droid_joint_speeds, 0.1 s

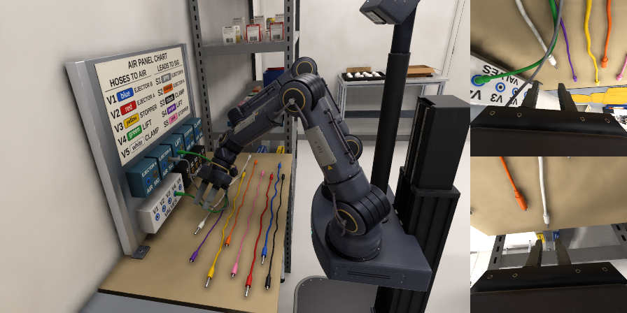R joints -14 29 -10 96 -57 75 123, 475 -340 934, -2 -64 -77, 100 -3 0, 23. L joints -43 40 -23 96 -57 63 115, 530 168 935, 37 60 -71, -85 52 -1, 35. Torso joints 430. Base. Camera 212 873 1441, 24 -88 -42, -97 -23 -7

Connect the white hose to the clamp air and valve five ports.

[0.08, 0.11, -0.06, 0.13, -0.08, -0.23, 0.15, 0.79, 0.08, 0.07, -0.05, 0.21, -0.25, -0.41, 0.09, 0.68, 0.000, 0.000, 0.000, 0.00]
